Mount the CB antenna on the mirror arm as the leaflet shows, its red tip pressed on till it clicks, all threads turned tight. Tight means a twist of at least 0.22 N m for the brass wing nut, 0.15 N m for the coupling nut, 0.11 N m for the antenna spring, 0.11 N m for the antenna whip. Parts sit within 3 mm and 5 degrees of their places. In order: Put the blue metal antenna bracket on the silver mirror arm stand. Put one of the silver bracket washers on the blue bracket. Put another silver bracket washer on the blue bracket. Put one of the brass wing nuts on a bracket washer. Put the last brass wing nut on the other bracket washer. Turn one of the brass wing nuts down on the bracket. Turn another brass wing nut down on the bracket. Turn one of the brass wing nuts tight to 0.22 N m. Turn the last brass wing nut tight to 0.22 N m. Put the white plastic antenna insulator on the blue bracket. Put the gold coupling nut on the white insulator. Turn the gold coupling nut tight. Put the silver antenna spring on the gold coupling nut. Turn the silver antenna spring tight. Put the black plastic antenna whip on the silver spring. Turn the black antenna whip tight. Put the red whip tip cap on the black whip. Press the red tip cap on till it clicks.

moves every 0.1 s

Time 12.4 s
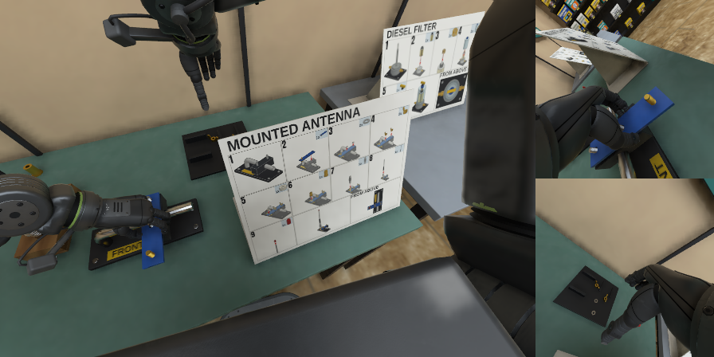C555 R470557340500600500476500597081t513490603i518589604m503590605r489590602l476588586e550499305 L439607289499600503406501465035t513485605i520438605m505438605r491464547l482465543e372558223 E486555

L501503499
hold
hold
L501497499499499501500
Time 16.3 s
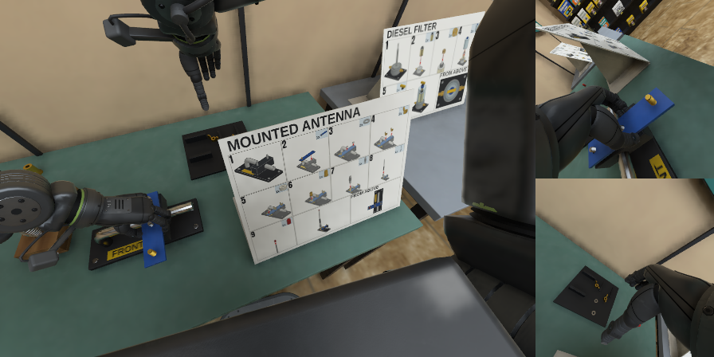C555 R470557340500600500476500597081t513490603i518589604m503590605r489590602l476588586e550499305 L439606290499600499407499463035t513485605i519438605m505438605r491464547l482465543e372559225 E486555

L500491501491502497500
L500492500491502497500
L501493500493501498500
hold
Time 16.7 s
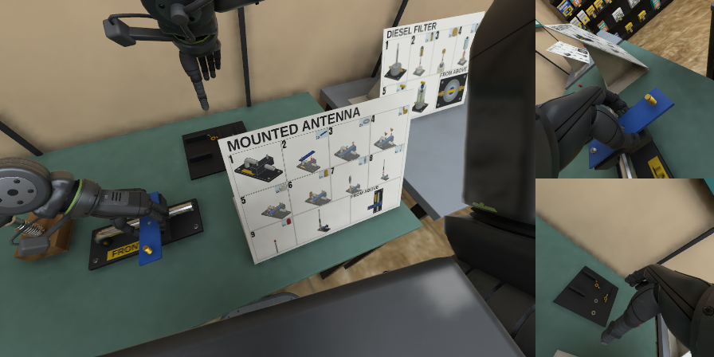C555 R470557340500600500476500597081t513490603i518589604m503590605r489590602l476588586e550499305 L439603290503599489407499464035t513485605i519438605m505438605r491464547l482465543e372560228 E486555

L501497500498500499500
hold
L501499499
hold
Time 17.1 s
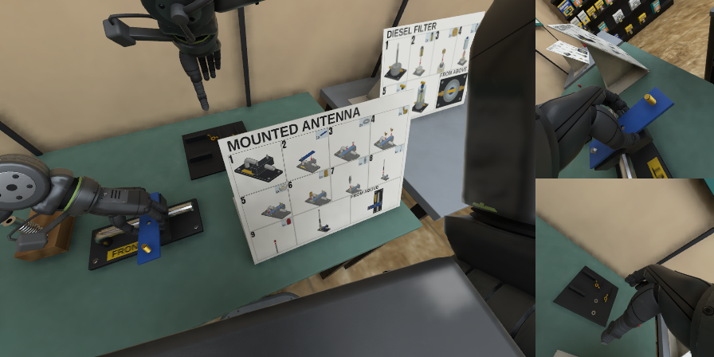C555 R470557340500600500476500597081t513490603i518589604m503590605r489590602l476588586e550499305 L439603290504599488407499464035t513485605i519438605m505438605r491464547l482465543e372560229 E486555

hold
hold
L501501499503500501500
L501503498505500501500
